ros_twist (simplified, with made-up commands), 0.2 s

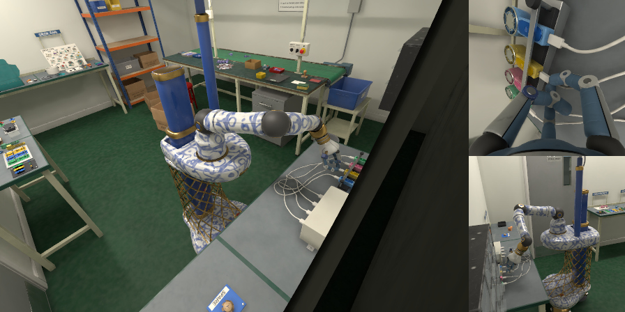R 555 346 57, 64 3 -77, -75 24 -62, 18, tips 0 28 102, 12 6 138, -3 9 136. Base. Camera 724 -497 759, -56 54 -63, 73 68 -7

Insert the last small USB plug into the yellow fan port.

twist: {linear: {x: 0.018, y: 0.003, z: 0.009}, angular: {x: 0.01, y: -0.20, z: 0.00}}
gripper: {position: 0.003}
thumb: {thumb_x: 0.000, thumb_y: 0.000, thumb_z: 0.000}
index: {index_x: 0.000, index_y: 0.000, index_z: 0.000}
middle: {middle_x: 0.000, middle_y: 0.000, middle_z: 0.000}
cmd_vel: {linear: {x: 0.000, y: 0.000}, angular: {z: 0.00}}
